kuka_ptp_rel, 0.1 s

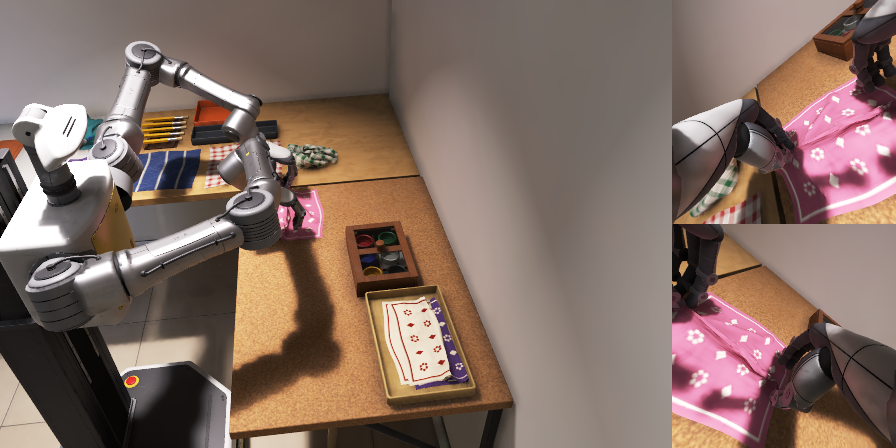R joints 99 0 -78 78 -123 90 -80, 496 261 828, 1 0 -100, 100 -1 1, 43, tips 14 21 134, 24 80 136, 7 80 136, -12 81 132. L joints 100 106 -116 118 -108 36 -138, 501 435 842, 2 0 -100, -100 1 -2, 0, tips 18 -47 133, 25 -60 135, 6 -58 134, -11 -54 131. Torso joints 575. Base. Camera 543 -986 1805, 6 78 -63, 99 -11 -4

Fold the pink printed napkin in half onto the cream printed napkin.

R: GRIP(43.4)
L: PTP_REL {A1 0.16, A2 0.20, A3 0.21, A4 0.00, A5 0.49, A6 0.30, A7 -0.48}
